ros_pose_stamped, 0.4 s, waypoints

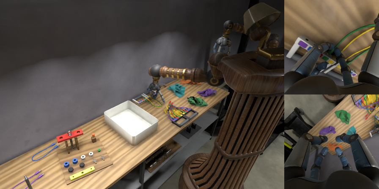R 568 -156 526, 0 0 -100, 81 58 0, 44, tips 0 -32 178, 31 0 179, 0 31 178, -32 0 179. L 722 425 19, -4 5 -100, -88 -47 1, 163, tips 0 148 155, 11 11 179, 0 -34 132, -13 12 179. Base. Camera -901 1089 1170, 80 -26 -54, -28 -96 5
right_pose: {position: {x: 0.5685, y: -0.1558, z: 0.5256}, orientation: {x: 0.457, y: 0.889, z: 0.002, w: 0.000}}
right_gripper: {position: 0.0435}
right_thumb: {thumb_x: 0.0000, thumb_y: -0.0317, thumb_z: 0.1785}
right_index: {index_x: 0.0315, index_y: -0.0001, index_z: 0.1786}
right_middle: {middle_x: 0.0002, middle_y: 0.0314, middle_z: 0.1785}
right_ring: {ring_x: -0.0317, ring_y: -0.0001, ring_z: 0.1787}
left_pose: {position: {x: 0.7218, y: 0.4254, z: 0.0191}, orientation: {x: -0.857, y: 0.515, z: 0.028, w: 0.011}}
left_gripper: {position: 0.1627}
left_thumb: {thumb_x: 0.0000, thumb_y: 0.1481, thumb_z: 0.1548}
left_index: {index_x: 0.0110, index_y: 0.0110, index_z: 0.1786}
left_middle: {middle_x: 0.0001, middle_y: -0.0342, middle_z: 0.1323}
left_ring: {ring_x: -0.0128, ring_y: 0.0124, ring_z: 0.1786}
base: {forward: 0.0000, left: 0.0000, turn_left: 0.000}

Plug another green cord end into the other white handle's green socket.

right_pose: {position: {x: 0.5695, y: -0.1544, z: 0.5255}, orientation: {x: 0.462, y: 0.887, z: 0.003, w: 0.001}}
right_gripper: {position: 0.0436}
right_thumb: {thumb_x: 0.0000, thumb_y: -0.0318, thumb_z: 0.1785}
right_index: {index_x: 0.0313, index_y: -0.0001, index_z: 0.1788}
right_middle: {middle_x: 0.0002, middle_y: 0.0315, middle_z: 0.1785}
right_ring: {ring_x: -0.0318, ring_y: 0.0000, ring_z: 0.1787}
left_pose: {position: {x: 0.7316, y: 0.4346, z: 0.0188}, orientation: {x: -0.855, y: 0.518, z: 0.020, w: 0.014}}
left_gripper: {position: 0.1629}
left_thumb: {thumb_x: 0.0000, thumb_y: 0.1482, thumb_z: 0.1547}
left_index: {index_x: -0.0046, index_y: -0.0003, index_z: 0.1697}
left_middle: {middle_x: 0.0001, middle_y: -0.0337, middle_z: 0.1327}
left_ring: {ring_x: 0.0022, ring_y: -0.0018, ring_z: 0.1705}
base: {forward: 0.0001, left: 0.0000, turn_left: 0.000}
